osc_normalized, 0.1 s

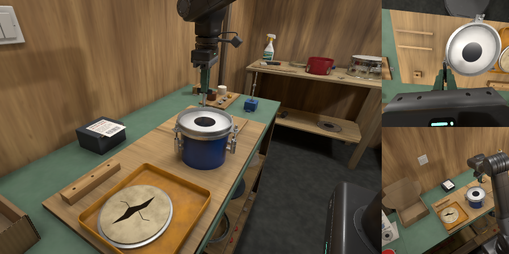R 587 -156 1019, 0 0 -100, -25 97 0, 7. Base. Camera 269 395 1230, 48 -72 -49, -82 -57 2

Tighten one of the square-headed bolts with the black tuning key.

[0.001, 0.000, -0.010, 0.000, 0.001, 0.005, 0.99, 0.000, 0.000, 0.000]
